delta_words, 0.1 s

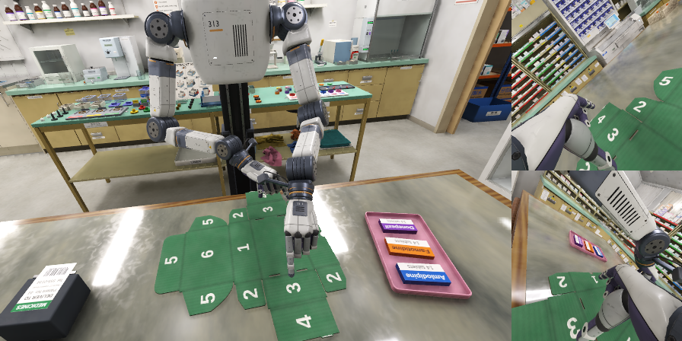R 36 495 621, 28 94 -19, 77 -34 -54, 72, tips 15 -12 123, 16 105 124, 6 43 75, -10 40 66, -22 39 60. L 64 486 370, -5 95 -32, 15 32 94, 72, tips 15 12 123, 16 -106 124, 6 -44 75, -10 -40 66, -21 -39 60. Base. Camera 569, -3 53 85, 100 5 0

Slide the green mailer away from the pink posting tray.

R down 4 tipaway 0 close 1t500500500i500500500m500500501r500500500l500500500 L left 17 down 12 near 18 tipnear 1 cw 1 close 1t500500500i500500500m500500500r500500501l500500500 B500500500
